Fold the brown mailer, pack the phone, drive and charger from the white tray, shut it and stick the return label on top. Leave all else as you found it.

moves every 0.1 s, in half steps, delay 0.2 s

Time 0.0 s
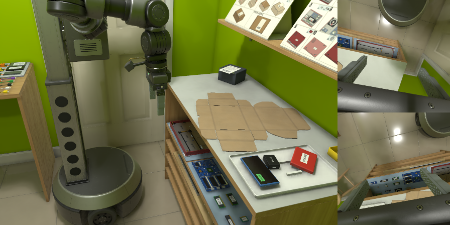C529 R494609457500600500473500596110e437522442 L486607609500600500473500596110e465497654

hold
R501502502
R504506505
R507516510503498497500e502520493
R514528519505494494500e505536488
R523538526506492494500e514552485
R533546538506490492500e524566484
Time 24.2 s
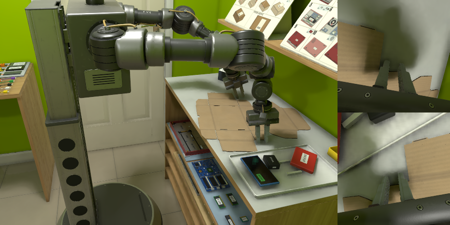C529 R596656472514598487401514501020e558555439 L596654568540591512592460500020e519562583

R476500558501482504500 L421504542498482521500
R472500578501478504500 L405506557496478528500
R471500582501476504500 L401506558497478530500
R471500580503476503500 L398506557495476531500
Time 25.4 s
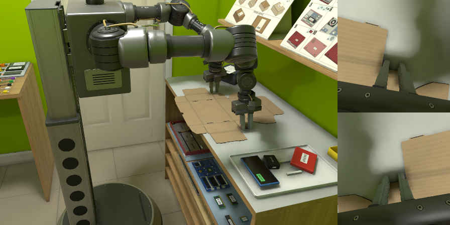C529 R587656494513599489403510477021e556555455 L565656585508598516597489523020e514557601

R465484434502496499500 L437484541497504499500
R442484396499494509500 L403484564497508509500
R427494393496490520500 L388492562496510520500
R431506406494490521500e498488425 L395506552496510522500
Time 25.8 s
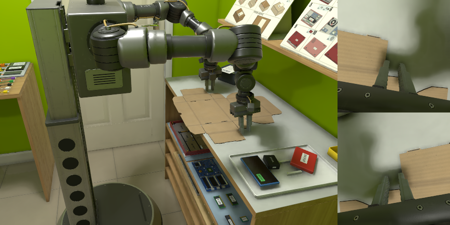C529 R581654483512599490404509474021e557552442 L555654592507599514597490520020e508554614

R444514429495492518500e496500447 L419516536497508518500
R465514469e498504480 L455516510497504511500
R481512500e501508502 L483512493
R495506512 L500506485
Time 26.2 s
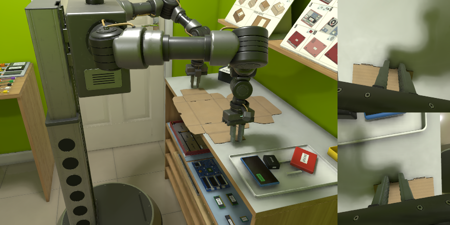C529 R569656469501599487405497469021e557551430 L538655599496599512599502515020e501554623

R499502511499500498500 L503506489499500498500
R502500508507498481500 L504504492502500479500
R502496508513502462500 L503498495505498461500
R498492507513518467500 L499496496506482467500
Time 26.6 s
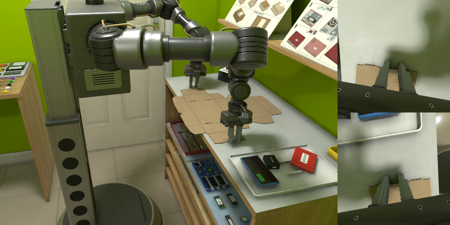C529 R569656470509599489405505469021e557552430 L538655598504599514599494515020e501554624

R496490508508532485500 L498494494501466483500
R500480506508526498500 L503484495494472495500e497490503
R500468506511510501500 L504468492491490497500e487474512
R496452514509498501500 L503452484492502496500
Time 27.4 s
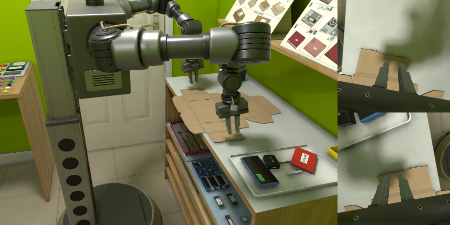C529 R567643475519598496403518482021e556544426 L539643593515598512594482528020e497546628

R485440559500492500500 L517438440501508502500
R487458546501496502500 L510458453
R496484520499500504500 L504484480499502503500
R512520471498500507500 L495522531498500507500
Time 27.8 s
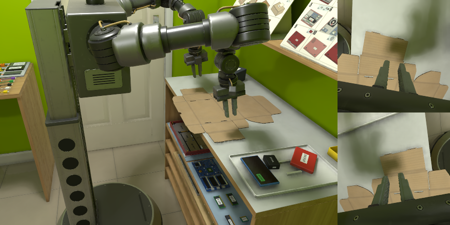C529 R565631486518598497404517477021e555535435 L542631583515598511596482523020e501538621

R528548430496500508500 L493550578499500511500
R553560421495500510500 L509562596502498512500
R576556441495500510500e503536476 L541552586501498510500
R601540481495500510500e506524527 L582540560501500510500
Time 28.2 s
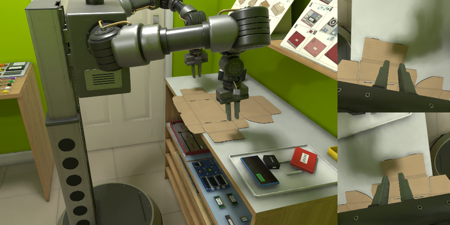C529 R572640475512599494403510477021e556541427 L543640596508599511597489524020e498543626

R612530515494500508500 L606530538501502510500
R595530550494496508500 L607530500501504510500
R562538571492492509500 L588538466501508510500
R519544586493488511500 L558544430502512512500
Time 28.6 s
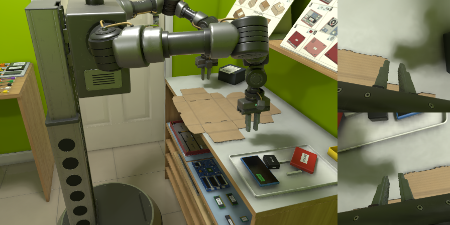C529 R590646477506599491403503476021e557547439 L560646602501599511597496523020e508550614

R489542592494488508500 L534542414501514510500e550540384
R480528563497490505500 L514528437
R489510526 L504510474501504502500
hold
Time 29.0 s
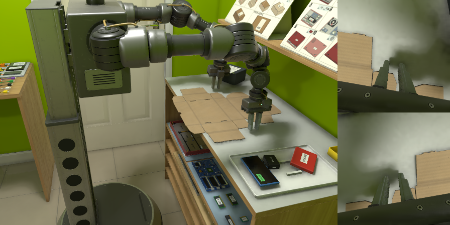C529 R591654493500599487405496469021e555555461 L568654589495599512599503515020e517558593

hold
hold
hold
hold
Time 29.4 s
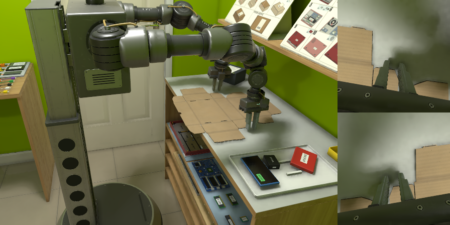C529 R591654493500599487405496468021e555556461 L568654588495599512599503515020e517558592

L497498499
hold
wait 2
R472494465501508496500 L459494523503492495500
R445488431501512491500 L418488547503488491500
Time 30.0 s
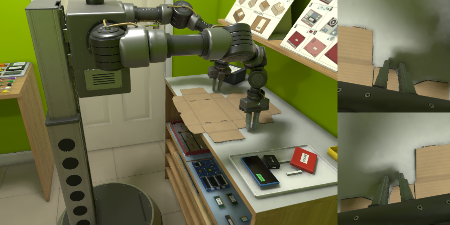C529 R591654493500599487405496468021e555556461 L568654588495599512599503515020e517558592

R424486413501510491500e513466368 L391484555501490491500
R417490415501502497500e503476388 L386490544
R414502420499494504500e498486406 L384502536497504505500
R418514427497488511500 L388514529497510511500
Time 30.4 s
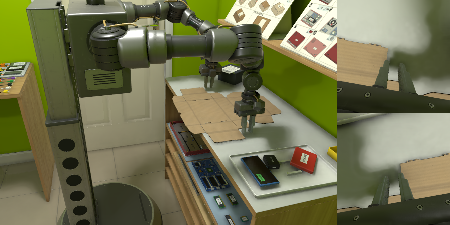C529 R580652480505599488404501474021e557550439 L552652596499599513598498521020e506553617

R446520454 L425520515499510509500
R475524487 L469524501
R493518511 L499518490
R497510518 L505510484
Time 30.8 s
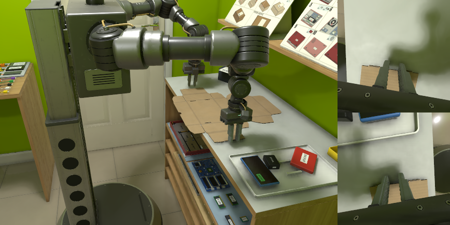C529 R567654469501599487405497468021e557551429 L534654601496599512599502515020e499554626

R499500511 L508500485
R501498504501500497500 L507498489499500498500
R503496501508498479500 L509496489502502479500
R504492501515502462500 L509492489504500459500
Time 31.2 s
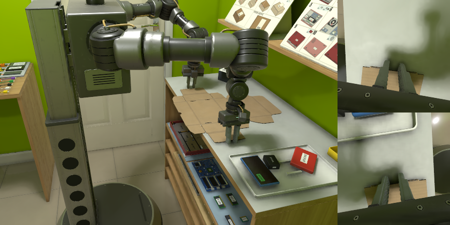C529 R566656470501599486405497469020e557552431 L535656599495599513599503516020e500555625

R499490503513518467500 L503488489504482465500
R495488506508534485500 L499488490501466483500
R497482509508526500500e499486496 L503482491494474494500
R498468515513510502500 L506470486488492495500
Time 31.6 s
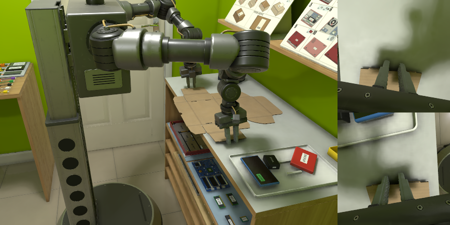C529 R566654469519598490404517480021e556552427 L535654598513598517595483526020e497555628

R495452523511498501500 L507452477489502497500
R491440530506494500500 L506440467493506498500
R490436541503492501500 L510434457497508499500
R490434549503490501500 L515434449497508499500e520450471
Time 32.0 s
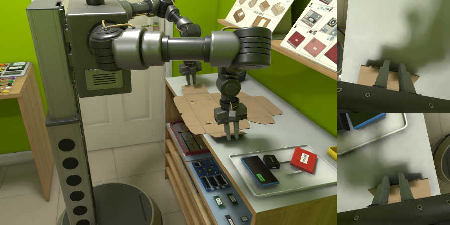C529 R566648471519598494403517484020e556546425 L536648596514598513594482530020e496550630

R488434560503490501500 L519434440497508499500e525442461
R486438563 L518438438498508501500e527444454
R488456550501496502500 L512456450e521454460
R495482525499498503500 L505482477499502503500e510472478
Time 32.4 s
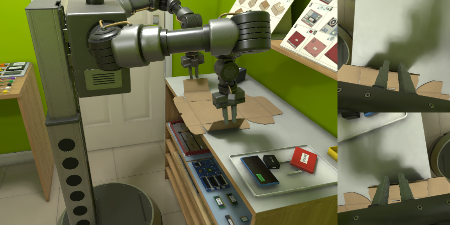C529 R564635481518598497404517478021e555537432 L539635586515598512595482525020e500540623

R510520472497500505500 L495520531498500507500e488502516
R528548430496500508500 L492548576499500509500
R553560423495500510500 L510562593499500511500
R577554444495500510500e502534474 L541554584502500512500
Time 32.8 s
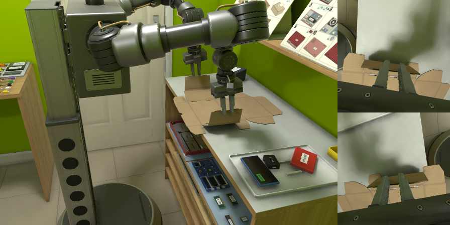C529 R564634482516599495404514477021e555539430 L539633586512599511596485523020e499539624

R599540482495500510500e507526521 L582540560502500512500
R612530515494500508500e510524564 L606530538501500510500
R593530548495496510500e510534604 L607530500501504510500
R562536571495492510500e504538620 L588536466501508510500
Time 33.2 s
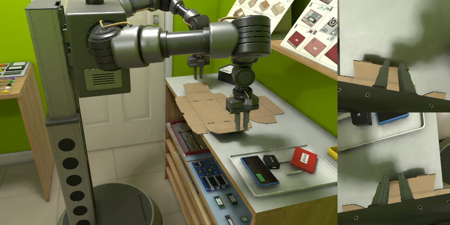C529 R580643473508599492403506477021e557545432 L550643601504599511597493523020e503546620

R519542588495488510500 L558542431502512512500
R488544590494488508500 L531542417501512510500
R480528563495492504500 L512528438502508506500
R489512526498496501500 L504512472501504502500
